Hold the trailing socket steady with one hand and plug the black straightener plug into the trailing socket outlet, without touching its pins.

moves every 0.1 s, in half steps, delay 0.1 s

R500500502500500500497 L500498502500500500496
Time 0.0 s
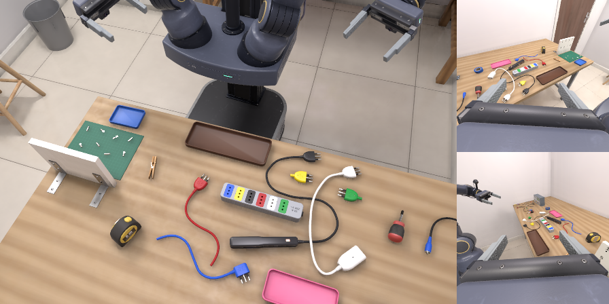C559 R434641431577526442439504421110e416604535 L578650411429539442440508579110e564604494

R504502499 L499502496
R511506496500498502493 L498506490500498500493
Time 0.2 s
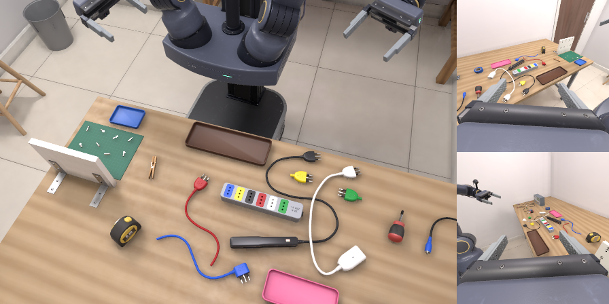C559 R435641431577526442439504421110e416604535 L578650410428539442440508579110e564604494

R524514489500496502500 L497512476502498500500
R539522482501494504497 L496518462504496497496
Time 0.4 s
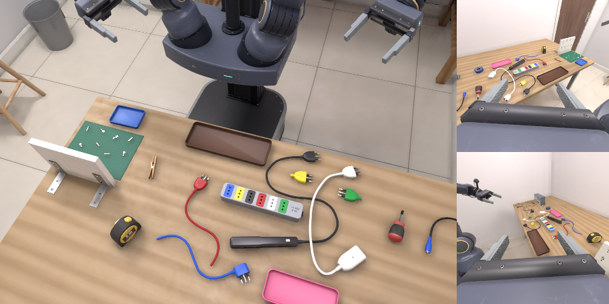C559 R436642430578527443440504420103e416604535 L577651409429539441439507579103e564604493

R557530472499490506500 L494530444504494497500
R572540464499488506497 L493536428505494497496
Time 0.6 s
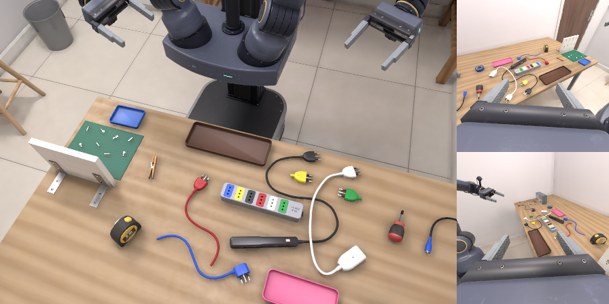C559 R441645428579528445442503418100e415604532 L577653404430541441438507578099e564603490

R581546458502486508500 L492544416507494496500
R585550458502486508497 L491546410507492496497
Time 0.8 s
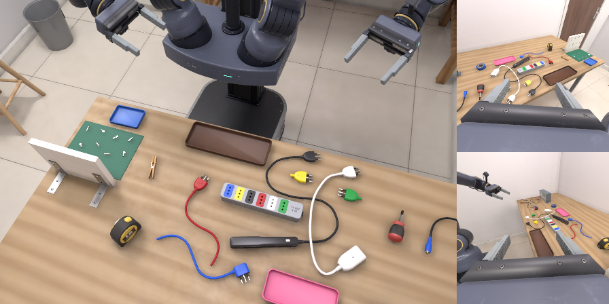C559 R450650423581530449446502416097e413604527 L576658395432543441436506577095e563603482

R589550457500486508500 L490548406505490497500
R589550457500486508496 L490548406505490495496
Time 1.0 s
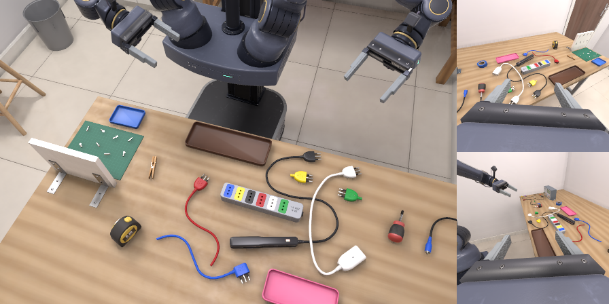C559 R459655418583533454451501413094e411605520 L575663385434545440434504575092e562604472

R589550457500486508500 L493548408507490494500
R589550457500486508497 L493548408507490496497
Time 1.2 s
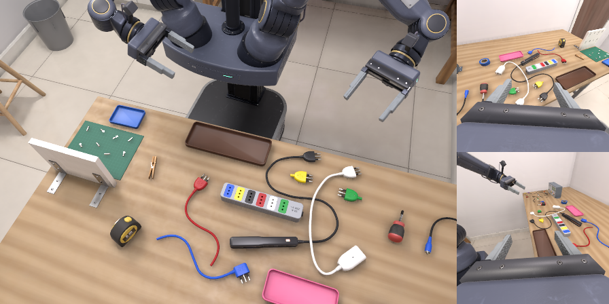C559 R469661413584536459456500410090e410607511 L574668375437548439432504573088e561606462

R589548457500486510500 L493548408505490497500
R589550457500486510497 L490546406505490495496
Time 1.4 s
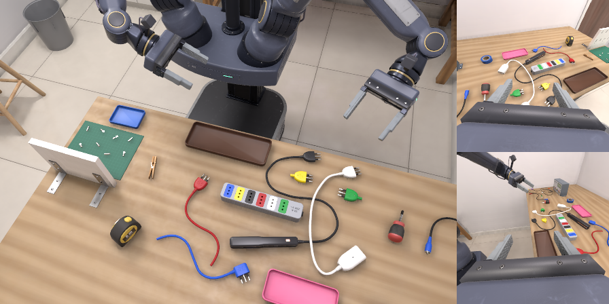C559 R479666408585538464461498408087e411609501 L574674364440551438429502571085e560609453

R587550457500486508500 L491544408505490495500
R585548458500486508496 L491544410505490497497
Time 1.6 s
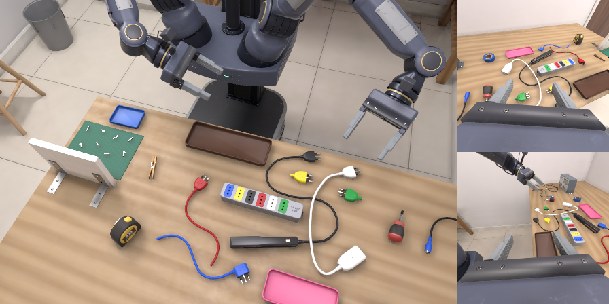C559 R489672404585542469467497406084e414612491 L572679354443553438427502569081e558613444

R589550457500486508500 L490546406505490497500
R585548458500488508497 L491546408505490495500e483558428
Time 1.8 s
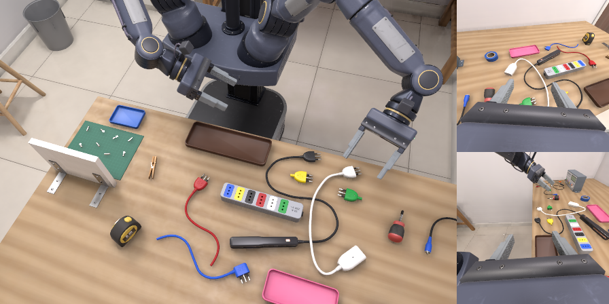C559 R498678399586544474472496404080e418616481 L572685344445555437425501566078e557618436

R587550457500486508500 L491546408507490494500e483566428
R585548458500486508497 L491544410505490495500e488568435
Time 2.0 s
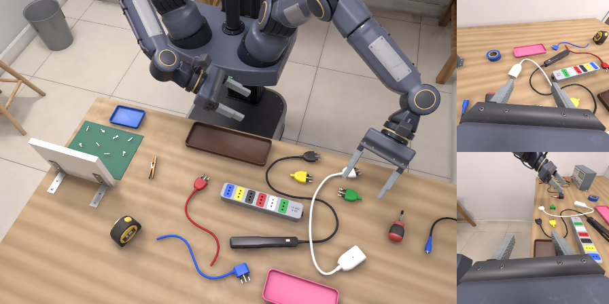C559 R508683394585547478477496403077e425620472 L571690333448558437423501564078e555624428

R585548458500488508500 L492542412505490497500e493574440
R587550457500488508497 L492540414505492497497
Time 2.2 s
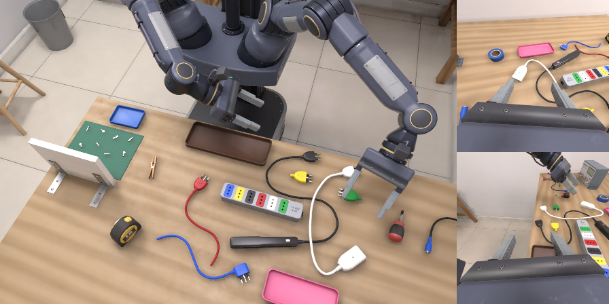C559 R518689389585550483483495402074e432626464 L570696323451560437421500561078e554632421

R585550458500486508500 L494536426505492497500
R579544459500486508496 L496526442502492498500
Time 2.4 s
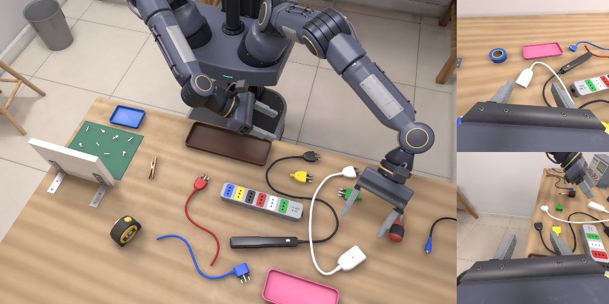C559 R527695384584553488488495401071e442632458 L569701314454563438420500559078e554641415

R570538465499488506500 L496516460500494498500
R557532472501492504497 L497508476502498498500
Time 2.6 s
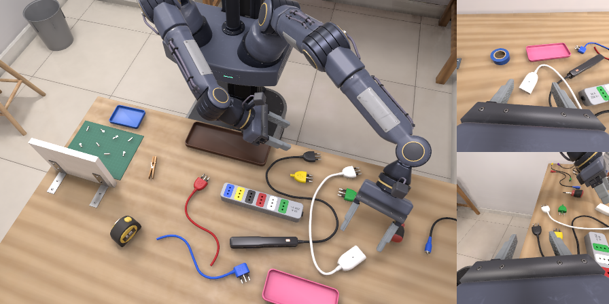C559 R536700379583555492494495400067e451641452 L569704308456564437418500557076e554648411

R541522479501494504500 L498502488
R526514488
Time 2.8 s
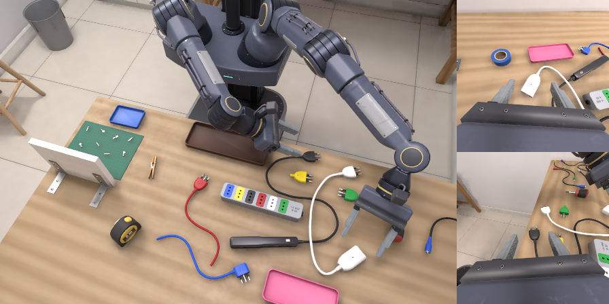C559 R542703376582557495497496400064e459650449 L568704305457565437418500557075e555652410

R511506496498500500500
R504500501
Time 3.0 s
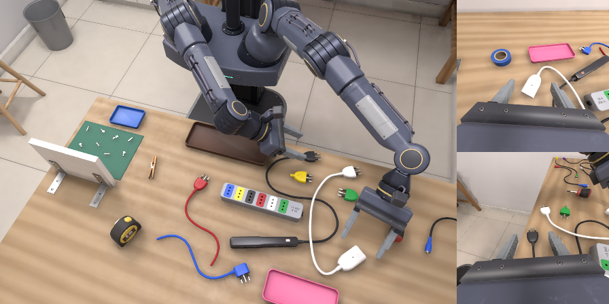C559 R544704375582558496498496400064e463655448 L568705305457565437418500557075e555653409

hold
hold
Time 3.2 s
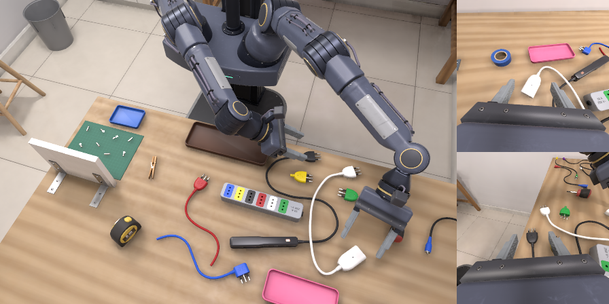C559 R544705375582557496498495400064e464656448 L568705305457565437418500557075e555653409

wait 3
R497496505 L499494504
R497496507
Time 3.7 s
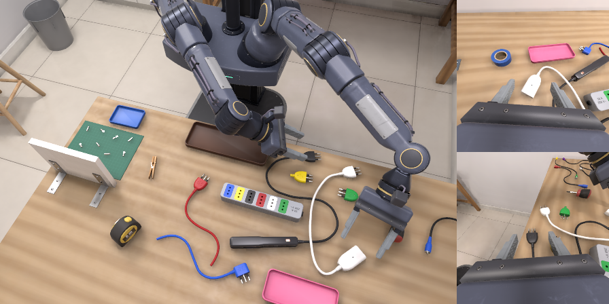C559 R544704375582557496498495400064e464656448 L568705305457565437418500557075e555653409

hold
L499498504
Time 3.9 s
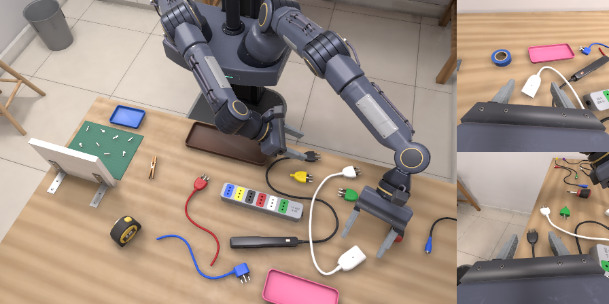C559 R544704375582557496498495400064e463655448 L568704305457565437418500557075e555652410

R498498502
hold
L496500501
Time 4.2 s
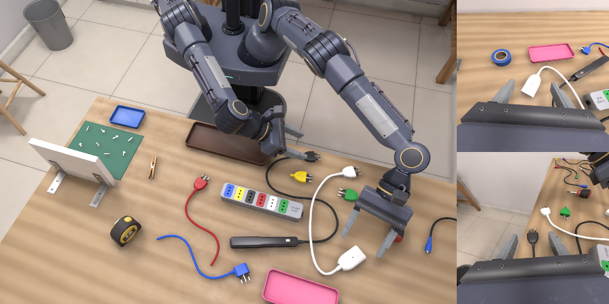C559 R544704375582557496498495400064e463655448 L569704306457565437418500557075e555652410

L496506499
L493516497
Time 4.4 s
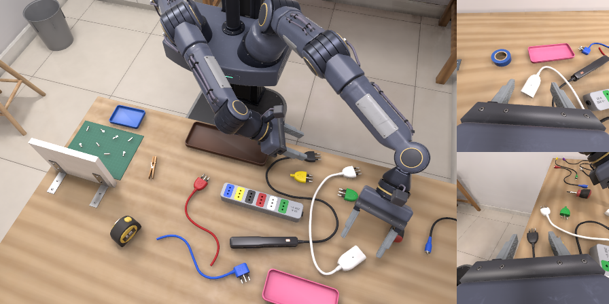C559 R544704375582557496498495400064e463655448 L568704305457565437418500557075e555652410

L492524493
L490534490
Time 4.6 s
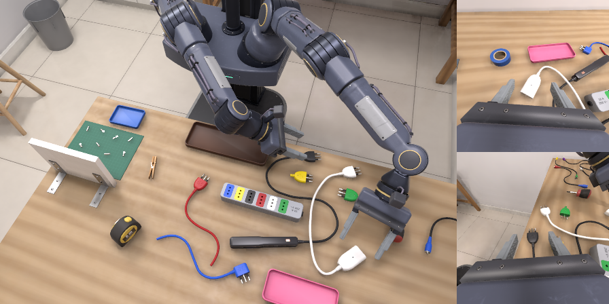C559 R544704375582557496498495400064e463655448 L568706305457565437418500557075e555653409

L489540488
L489534488498500500500
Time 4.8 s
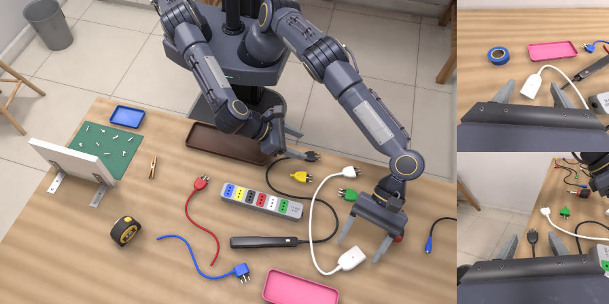C559 R544704375582557496498495400064e463655448 L567710303457565437418500557075e555656408

L490528490
L493518495
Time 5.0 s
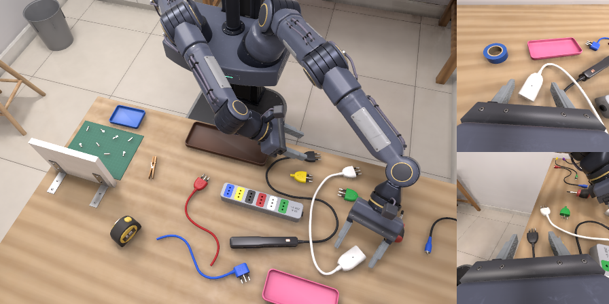C559 R544704375582557496498495400064e463655448 L566715302457564437418500557075e555660407

L496508499
L496502501
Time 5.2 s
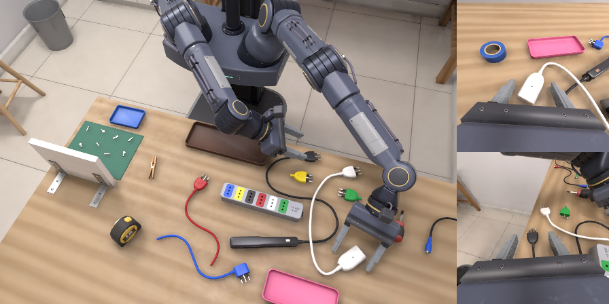C559 R544704375582557496498495400064e463655448 L565717301456564437418500557075e555662406

hold
hold
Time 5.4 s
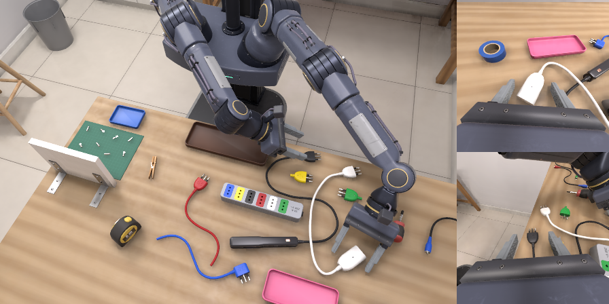C559 R544704375582557496498495400064e463655448 L565718300456564437418500557075e555663406

L499498504500500500460
L499498504500500500460
L500496502500500500460
hold
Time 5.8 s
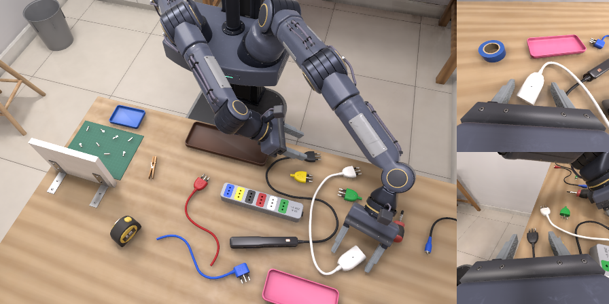C559 R544704375582557496498495400064e463655448 L565718301456564437418500557075e555663406

L499498504500500500460
L497498505500500500460
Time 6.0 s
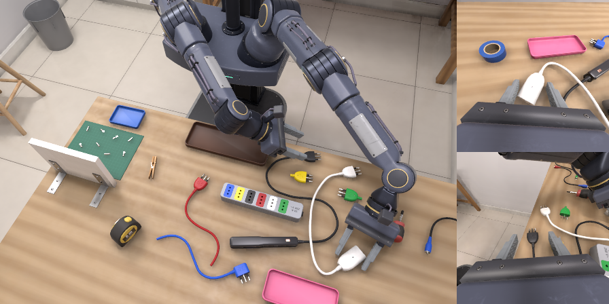C559 R544704375582557496498495400064e463655448 L565718300456564437418500557050e556663406

L498498502500500500460
L498498502
